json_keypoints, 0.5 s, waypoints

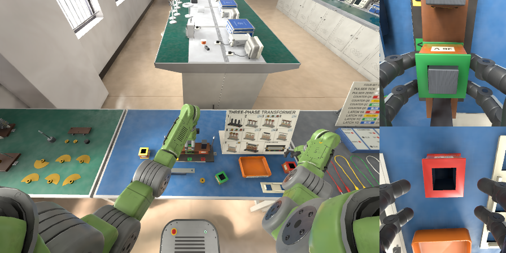R 443 -588 901, 1 -1 -100, -100 1 -1, 74, tips 19 -43 146, 18 47 147, -18 47 147, -18 -45 146. L 545 -3 955, 0 0 -100, 100 -1 0, 49, tips 18 32 147, 18 -33 147, -18 -33 147, -18 32 147. Base. Head 0 52. Camera 109 -4 1675, 61 0 -79, 0 -100 0
{"right": {"points": [442.0, -587.0, 1020.8, 489.7, -588.1, 901.0, 395.6, -587.5, 900.5], "thumb": [19.2, -43.1, 146.2], "index": [18.4, 46.9, 147.0], "middle": [-18.4, 46.7, 146.9], "ring": [-18.4, -44.7, 146.2]}, "left": {"points": [545.4, -3.4, 1074.9, 579.6, -3.5, 954.9, 510.9, -2.7, 954.9], "thumb": [18.4, 31.8, 146.6], "index": [18.4, -32.9, 146.6], "middle": [-18.4, -32.6, 146.5], "ring": [-18.4, 32.5, 146.7]}, "base": [0.0, 0.0, 0.000], "head": [0.000, 0.909]}

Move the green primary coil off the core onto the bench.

{"right": {"points": [453.9, -524.9, 1128.3, 500.0, -525.1, 1008.2, 407.7, -524.5, 1008.3], "thumb": [18.5, -44.3, 146.2], "index": [18.4, 44.2, 146.8], "middle": [-18.4, 44.0, 146.7], "ring": [-18.4, -43.8, 146.2]}, "left": {"points": [546.3, -2.8, 1113.3, 571.5, -2.9, 993.3, 521.1, -2.4, 993.3], "thumb": [18.4, 7.2, 138.4], "index": [18.4, 2.1, 133.8], "middle": [-18.4, 2.1, 133.9], "ring": [-18.4, -3.0, 133.7]}}
